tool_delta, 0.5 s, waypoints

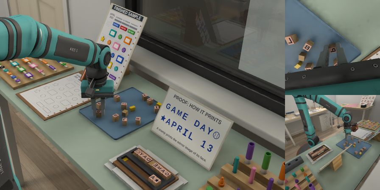R -145 764 1111, 0 100 0, -100 0 -5, 19. Camera 1536, 1 53 85, 100 -2 0

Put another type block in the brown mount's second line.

R519491457500500517481
